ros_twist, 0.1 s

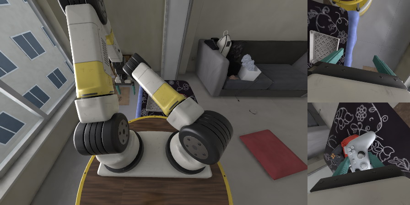R 520 -212 103, 47 -27 -84, -75 38 -55, 67. L 566 234 260, 0 0 -100, 0 100 0, 110. Camera -56 2 840, 67 1 -75, 2 -100 0

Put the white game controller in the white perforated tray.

right_twist: {linear: {x: 0.157, y: 0.127, z: 0.053}, angular: {x: 0.05, y: 0.24, z: 0.24}}
right_gripper: {position: 0.057}
left_twist: {linear: {x: 0.000, y: 0.000, z: 0.000}, angular: {x: 0.00, y: 0.00, z: 0.00}}
left_gripper: {position: 0.110}
